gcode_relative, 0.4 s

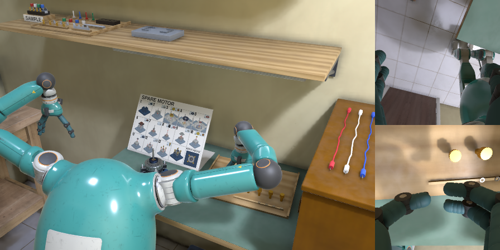R 364 -451 942, -1 -1 -100, -20 -98 2, 14, tips 0 -17 129, 12 15 131, -12 15 131. L 320 341 1095, 0 0 -100, 0 -100 0, 126, tips 0 75 145, 12 -74 147, -12 -74 147. Camera -834 -500 1815, 86 20 -46, 22 -98 0

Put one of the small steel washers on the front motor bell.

T1 G91 G1 X-30.2 Y-66.7 Z-42.3 A0.2 B-0.3 C0.8 S14.7
T2 G91 G1 X0.0 Y-0.1 Z0.0
